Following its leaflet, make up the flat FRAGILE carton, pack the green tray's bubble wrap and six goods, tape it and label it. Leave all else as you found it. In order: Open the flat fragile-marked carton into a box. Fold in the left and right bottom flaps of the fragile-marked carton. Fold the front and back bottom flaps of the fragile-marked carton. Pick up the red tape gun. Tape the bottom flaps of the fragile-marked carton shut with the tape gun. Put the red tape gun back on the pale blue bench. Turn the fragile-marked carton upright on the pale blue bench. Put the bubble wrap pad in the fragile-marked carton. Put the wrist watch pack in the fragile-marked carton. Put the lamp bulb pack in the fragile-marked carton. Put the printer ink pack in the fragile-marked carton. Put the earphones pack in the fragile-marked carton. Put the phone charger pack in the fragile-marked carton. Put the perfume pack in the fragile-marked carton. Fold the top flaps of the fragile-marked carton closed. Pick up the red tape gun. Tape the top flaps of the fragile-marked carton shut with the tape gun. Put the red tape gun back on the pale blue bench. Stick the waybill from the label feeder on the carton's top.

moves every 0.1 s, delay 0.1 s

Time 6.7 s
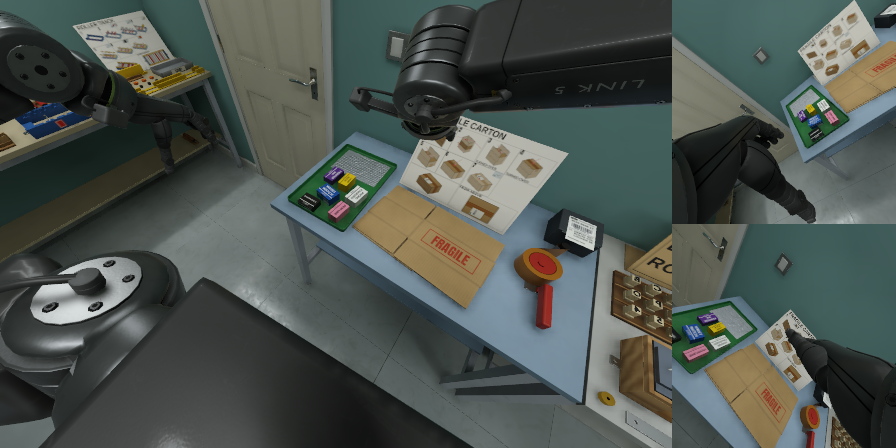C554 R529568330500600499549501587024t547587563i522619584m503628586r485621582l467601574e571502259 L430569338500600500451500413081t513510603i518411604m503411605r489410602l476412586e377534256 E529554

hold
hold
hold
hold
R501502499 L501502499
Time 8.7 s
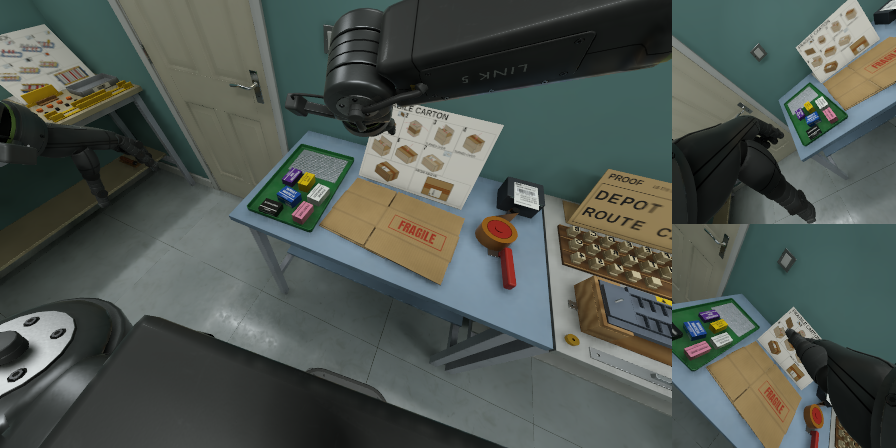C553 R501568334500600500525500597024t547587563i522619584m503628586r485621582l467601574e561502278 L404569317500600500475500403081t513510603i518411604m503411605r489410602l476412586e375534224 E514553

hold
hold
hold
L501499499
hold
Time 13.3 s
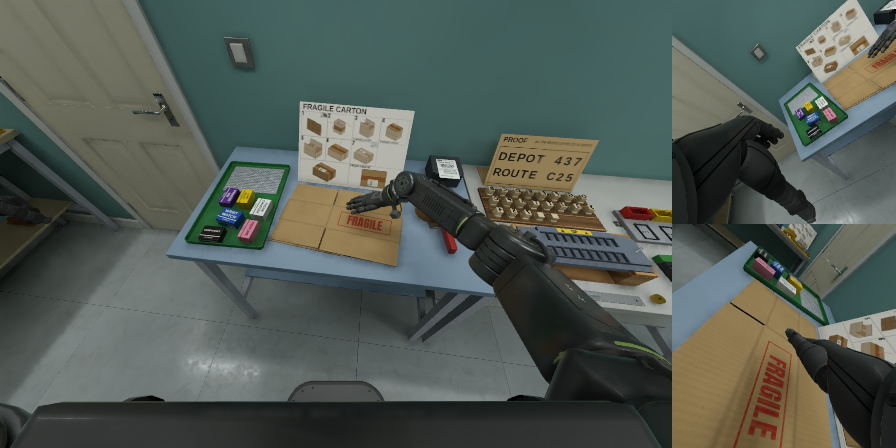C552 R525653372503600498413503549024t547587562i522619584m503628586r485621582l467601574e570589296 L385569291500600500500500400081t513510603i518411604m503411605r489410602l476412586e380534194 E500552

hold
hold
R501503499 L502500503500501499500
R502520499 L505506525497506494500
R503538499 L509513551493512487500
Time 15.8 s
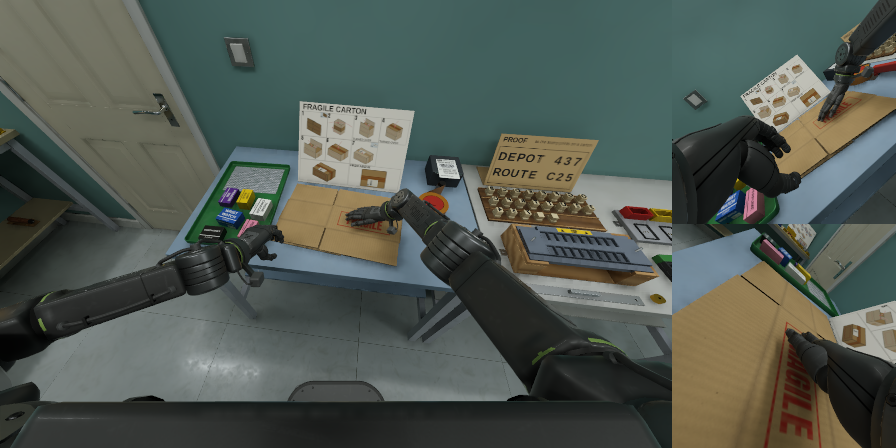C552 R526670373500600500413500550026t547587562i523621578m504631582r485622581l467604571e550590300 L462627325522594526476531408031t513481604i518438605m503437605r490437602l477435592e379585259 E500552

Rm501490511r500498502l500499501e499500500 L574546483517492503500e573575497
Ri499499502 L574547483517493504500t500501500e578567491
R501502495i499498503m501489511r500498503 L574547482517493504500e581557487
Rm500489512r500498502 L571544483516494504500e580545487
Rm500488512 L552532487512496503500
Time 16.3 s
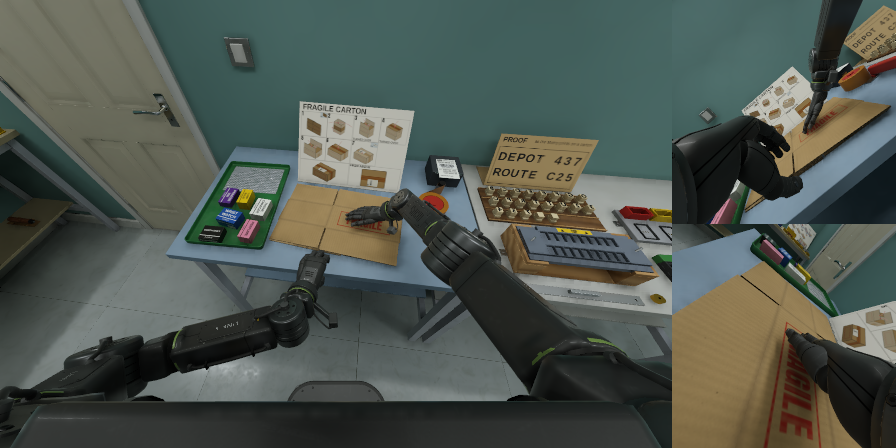C552 R526670373500600500413500550026t547587562i522621580m504631583r485622582l466603571e550590300 L491646320515586549484551415034t512484604i518437605m503437605r490437602l477435592e408615258 E500552

L530517492
Rm501488512r500498502 L512507497
Rm501487513r500499502
hold
Rm501486513
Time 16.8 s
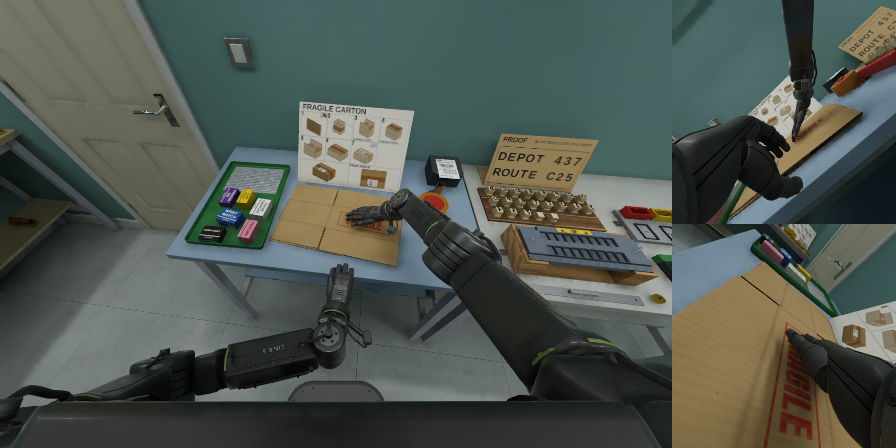C552 R526670373500600500413500550026t547587562i522620581m503631583r485621582l466603571e550591299 L504654317511581558485559420035t512484604i518437605m503437605r490437602l477435592e423622255 E500552

Rm501486514r500499501 L500503500
R501503493499499498500 L499517503
R500504487499499499500m501485514 L498531504
R499504478499498499500 L498530504
R498504471498497498500
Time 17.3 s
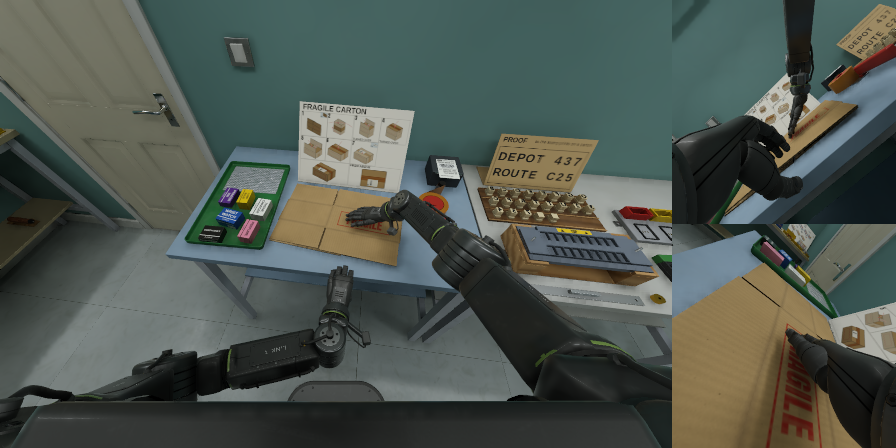C552 R525670372499600501413499549025t547587562i522620581m501630585r485621583l466603571e555593297 L504659317511581558485559421035t512484604i518437605m503437605r490437602l477435592e424623255 E500552

R497504466m504485514r501500500
R496504465497496497500r500500499 L500502499
R496504465497496497500r500501499
R496504466497496497500m506486513
R496504466497496497500m509485514
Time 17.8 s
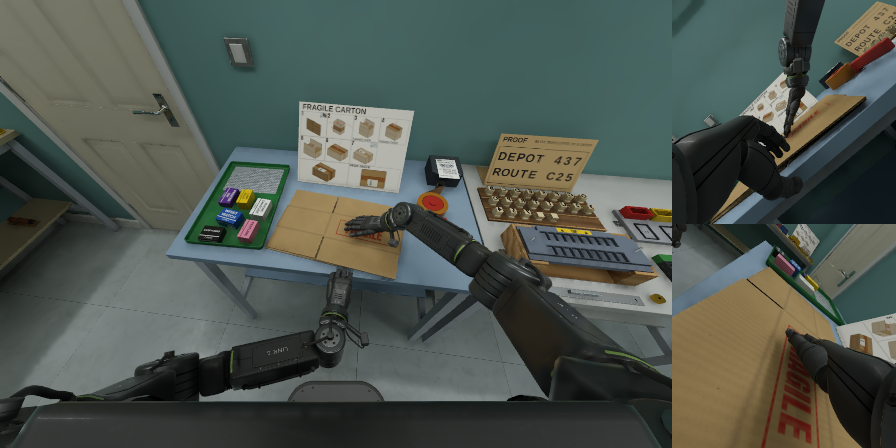C552 R524670361499600501412499547025t547587562i522620581m498629585r485622582l466603571e571599289 L504663318511581558485559421035t512484604i518437605m503437605r490437602l477435592e424623254 E500552

R496504467496496496500
R497504474m508485514
Rm508485513
R500505490497498497500m509485513
R500505494
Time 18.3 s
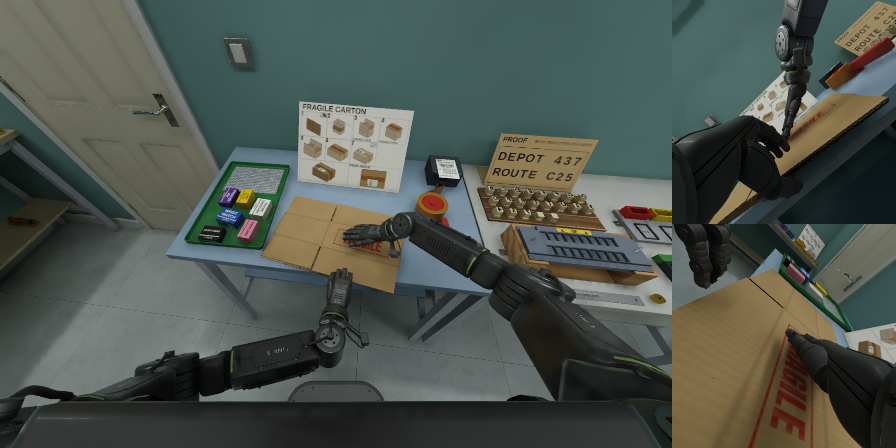C552 R523670353500600501411500545025t547587562i522620581m500629585r485622582l466603571e579600284 L504663318511581558485559420035t512484604i518437605m503437605r490437602l477435592e424623254 E500552

Rm510485513
hold
Rm509485514
hold
Rm508484514
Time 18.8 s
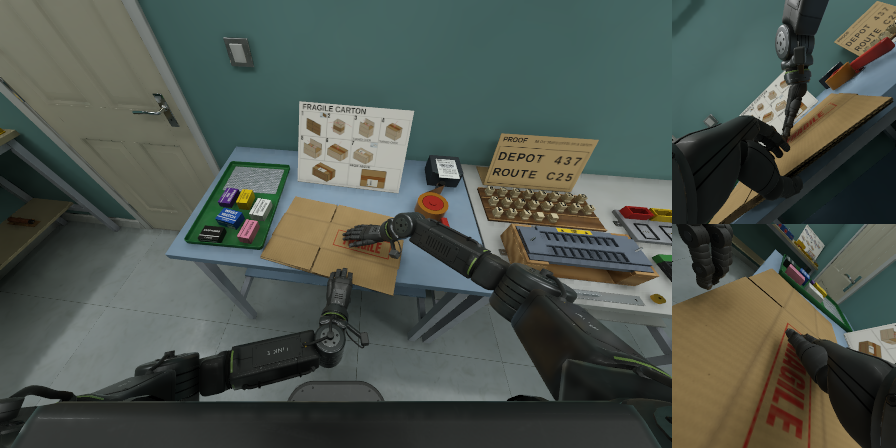C552 R523670352500600500411500545025t547587562i522620581m504629585r485622582l466603571e579600284 L504663318511581558485559420035t512484604i518437605m503437605r490437602l477435592e424623254 E500552

Rm508485513 L499499499
hold
Rm507485513
Rm507484513
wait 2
Rm507484514
L498501502500502500500
L496503506500505500500
L493505511500507500500
L491506513500508500500
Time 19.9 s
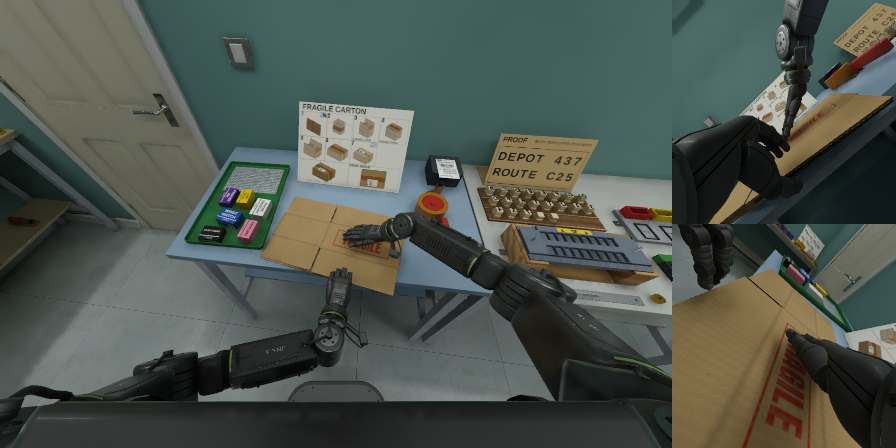C552 R523670352500600500411500545025t547587562i522620581m504629585r485622582l466603571e579600284 L503663318512581558484559421035t512484604i518437605m503437605r490437602l477435592e423623255 E500552

Rm506484514 L491506514500508500500
L493505513500507500500e490492513
L496503512
L499500509501503500500
L500497507503501499500
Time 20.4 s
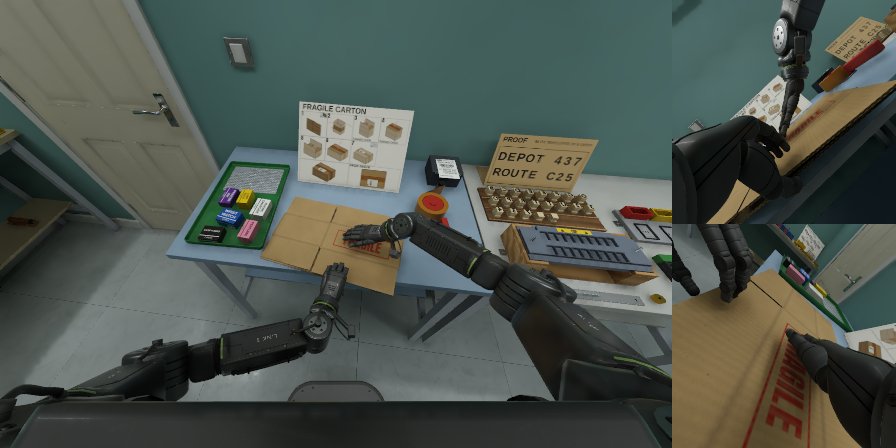C552 R523670352500600500411500545025t547587562i522620581m504629585r485622582l466603571e579600284 L501665324517581556476559423035t512484604i518437605m503437605r490437602l477435592e419620259 E500552

L500495503505501498500
L500493501506500498500
L500491500508500497500
L501489502509500497500
L502488504509500497500
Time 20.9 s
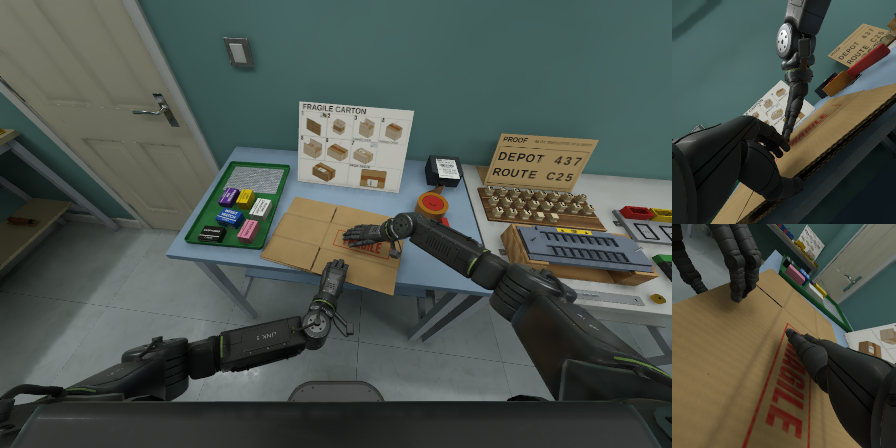C552 R523670352500600500411500545025t547587562i522620581m504629585r485622582l466603571e579600284 L501663326519577561476564427036t512486604i518437605m503437605r490437602l477435592e419620259 E500552

L503488507508500497500
L503487510507500498500t501495500
Rm505484514 L503486513t501492500
L503486514501500500500t501490500
L504486514497500501500t501488500
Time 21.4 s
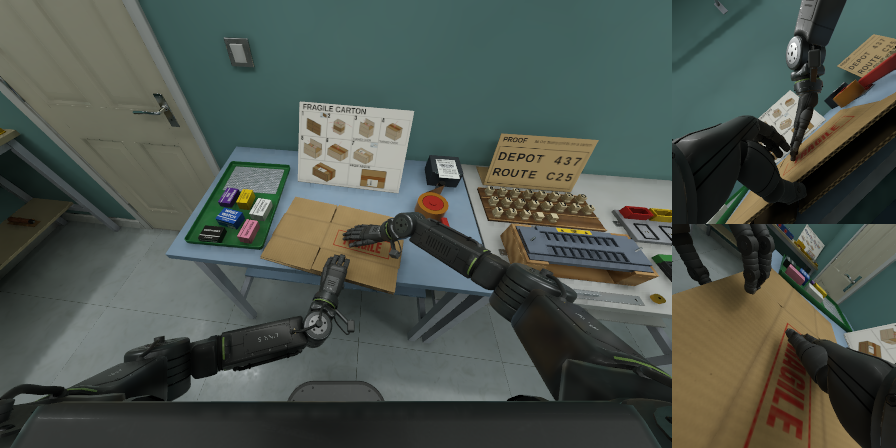C552 R523670352500600500411500545025t547587562i522620581m504629585r485622582l466603571e579600284 L502658329522570568478572434042t512492605i518437605m503437605r490437602l477435592e420620260 E500552

L504487513494500502500t501487499
L503489511494500502500t501486499
Rm507484514 L502492508t500486499
Lt500499500i500505500m500505500r500505500l500505500
Lt499501500
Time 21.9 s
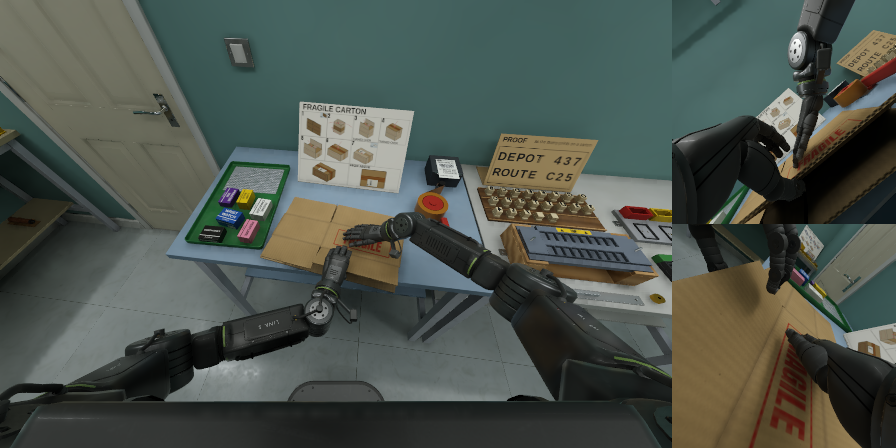C552 R523670353499600500411499545025t547587562i522620581m502629585r485622582l466603571e579600284 L504654333521574564477567430038t513487605i518437605m503437605r490437602l477435592e420619263 E500552

Lt499501500i500506500m500505500r500505500l500505500
Rm508484514 Lt499499500i500506500m500505500r500505500l500505500
Lt500499500i500506500m500505500r500505500l500505500
Li500506500m500505500r500505500l500505500
Lt500498500i500506500m500505500r500505500l500505500
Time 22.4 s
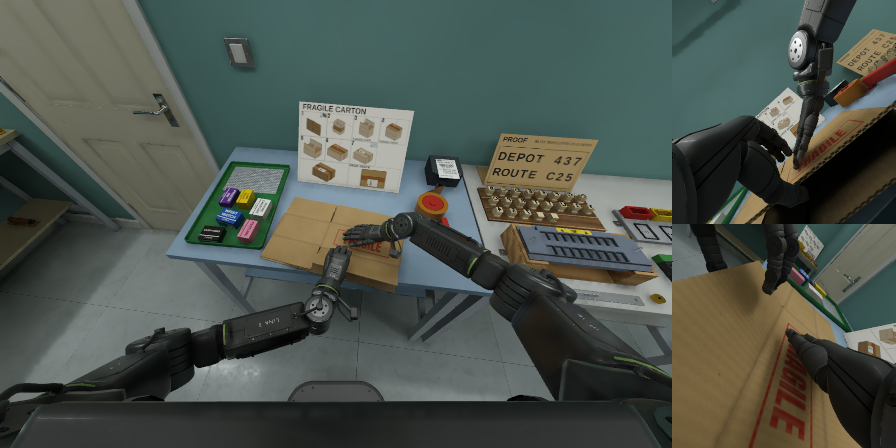C552 R523670352499600500411499545025t547587562i522620581m503629585r485622582l466603571e579600284 L504654333521574564477567429037t513495604i518446606m503445605r490445602l477443592e420619263 E500552

Rm508484515 Li500506500m500505500r500505500l500505500
Rm509484515 Li500506500m500505500r500505500l500505500
Li500506500m500505500r500505500l500505500
Li500505499m500505500r500506500l500505500
Lm500505500r500505500l500505500
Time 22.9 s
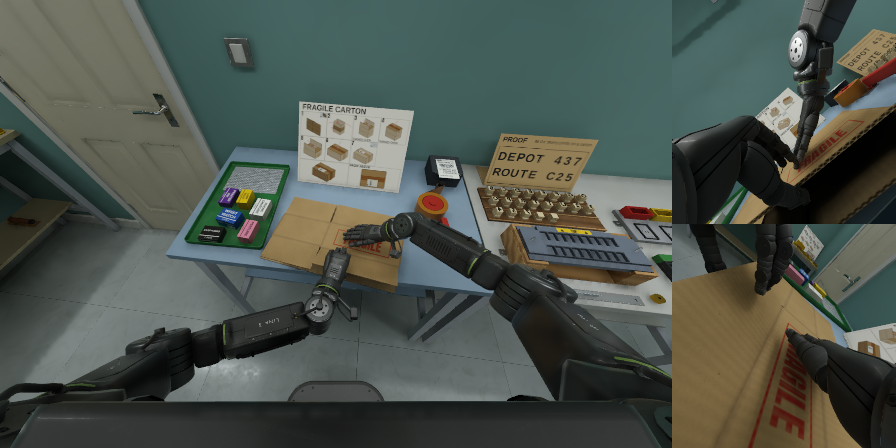C552 R523670352499600500411499545025t547587562i522620581m503629586r485622582l466603571e579600284 L504654333521574564477567430031t513498604i518455606m503453605r490453602l477451592e420619263 E500552

Lt500489500i500504498m500501499r500507500l500506500
Rm509484514 Lt500478499i499508497m500502498l500505500
Lt501468495i499512495m500504497
Rm509484513 Lt502468493i499511494m500504497
Lt502471491i499509495m501507498l501501500
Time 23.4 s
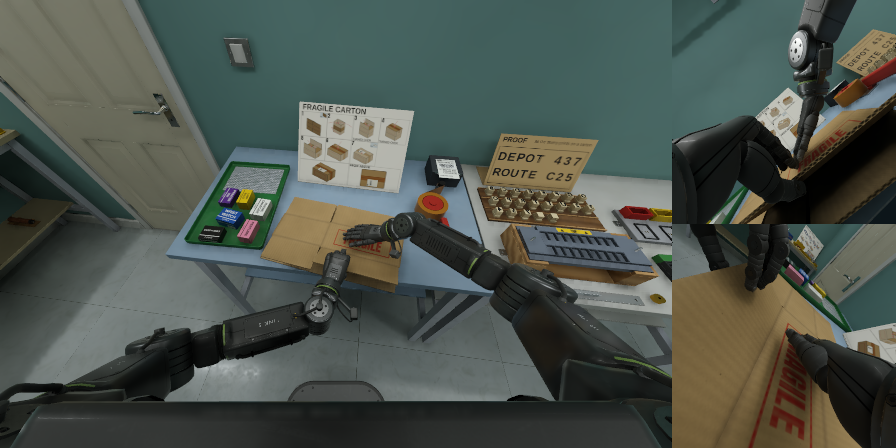C552 R523670352499600501411499545025t547587562i522620581m503629586r485622582l466603571e580600284 L504654333521574564477567430017t513490604i517463603m503458604r489461603l476459592e420619263 E500552

Rm509485512 Li499508496m501508499
Rm509484513 Lt502477492m500507499
Lt502476492i498510494m500505499
Rm509483513
Rm509483514
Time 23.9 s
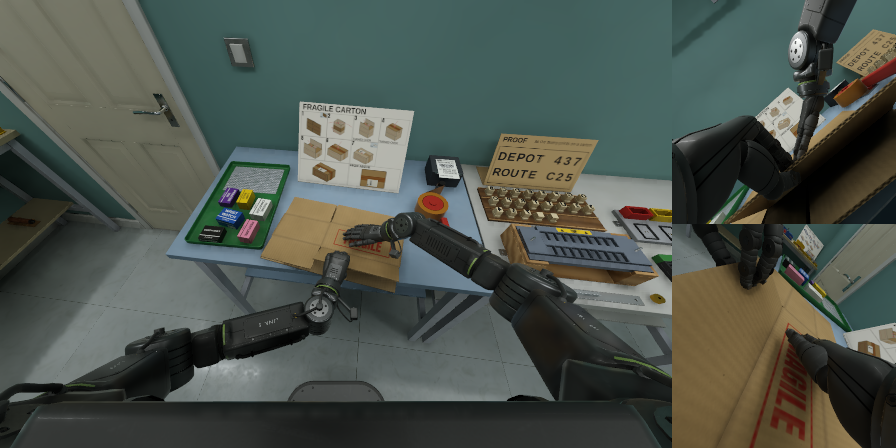C552 R523670353499600500411499545025t547587562i522620581m503629585r485622582l466603571e579600284 L504654333521574564477567429000t513479603i517468601m504467602r489461603l477460592e420619263 E500552

Lt502475491
Rm509485513
hold
R504493489498503497500m509484514e513492499
R511470477498512497500e538484488
R524454463499519499500m508484514 L500499502497500501500
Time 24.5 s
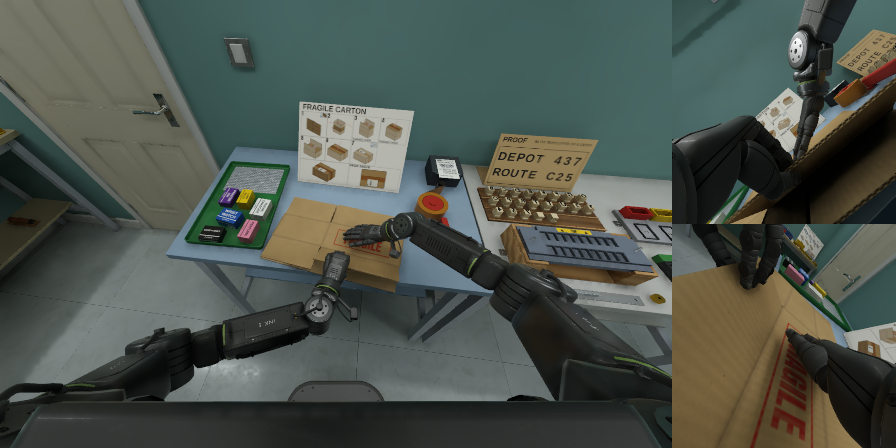C552 R523669352500600500411500546024t547587562i522620581m505628586r485622582l466603571e580600284 L504654333521574564477567430000t514479603i517468601m504467602r489461603l477460592e420619263 E500552

R538448451501521501500m503488509 L501499502493500502500
R546450441502521503500m497503498 L501498501489501503500t502476492i498511493m501505497
R547457435503520504500m494511491 L501498502487501503500
R540466431503519504500m493512491 L501498503485501503500e498491517
R529476427503518504500m495509492 L500499503484501503500
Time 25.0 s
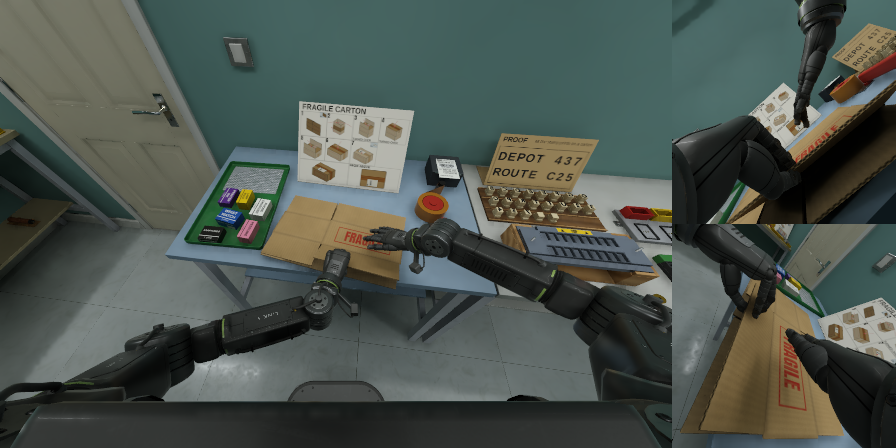C552 R535654337499600502425498566018t547587562i522620581m510616597r485622582l466603571e605591266 L504654333519579559475562425000t514478603i517467602m504465603r489461602l477460592e420617265 E500552

R515486421504518504500m497506494 L500499503484501503500
R501496416505517504500 L500499503484501503500m501507496
R486505416505517505500 L500499503484501503500
R474512421506517505500 L500499503484501503500
R462517433506517505500 L501499504484502503500
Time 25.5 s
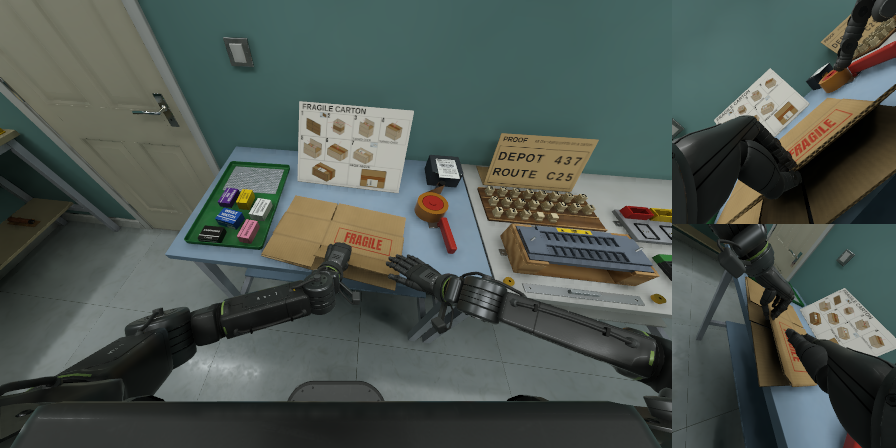C552 R543648304495599509446490583025t547587562i522620581m504629586r485622582l466603571e618583242 L504653335516590541472544414001t514479604i517467602m504464603r489461602l477460592e419614272 E500552

R452522449506517504500e465557459 L500500504484501504500
R442528467505516503500 L500500503486501503500
R432534484504515502500
R427536500503514501500 L499501500
R427534515503513501500 L499501499496500500500
